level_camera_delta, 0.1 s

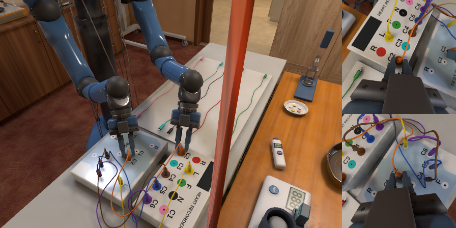R -153 610 497, 13 82 -56, -98 1 -22, 22. L 30 601 516, -14 82 -56, -97 0 24, 21. Base. Camera 677, -1 66 75, 100 1 0

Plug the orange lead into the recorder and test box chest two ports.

R500501500500500500505 L500499501500500500505 B500500500
